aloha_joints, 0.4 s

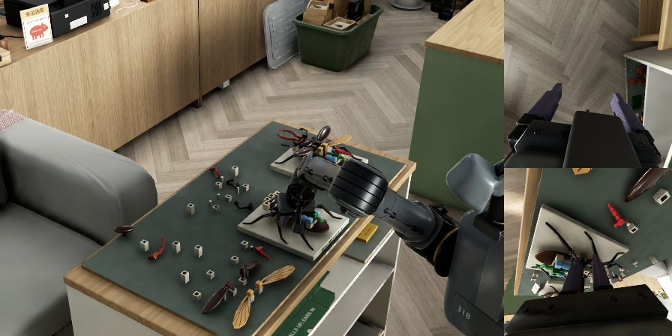R joints 132 -7 98 136 30 12 -119, 169 -615 948, -15 -46 -87, 92 -38 4, 19. L joints 22 -10 -37 90 13 -114 26, 462 -37 707, 0 0 -100, 0 -100 0, 94. Torso joints 251. Base. Camera 1135 634 2110, -47 -70 -54, -84 55 2
[0.389, -0.181, -0.644, 1.570, 0.229, -1.997, 0.451, 1.00, 2.298, -0.130, 1.706, 2.373, 0.532, 0.209, -2.082, 0.20, 0.251, 0.000, 0.000, 0.000]

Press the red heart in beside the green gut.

[0.389, -0.182, -0.644, 1.570, 0.229, -1.997, 0.451, 1.00, 2.220, -0.237, 1.823, 2.463, 0.556, -0.177, -2.450, 0.20, 0.251, 0.000, 0.000, 0.000]
